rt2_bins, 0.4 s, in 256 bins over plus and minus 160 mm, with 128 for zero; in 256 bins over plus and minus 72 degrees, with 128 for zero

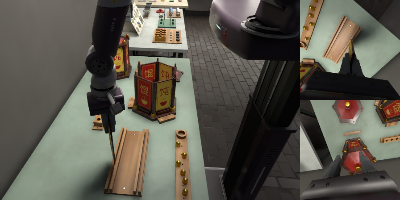R 498 -436 319, 1 -1 -100, 3 100 -1, 55. L 469 262 190, 0 0 -100, 94 35 0, 9. Base. Camera 324 734 646, 4 -80 -59, -100 -6 1

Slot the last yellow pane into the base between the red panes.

0 128 128 128 128 128 128 106 131 65 127 128 128 183 239 128 128 128
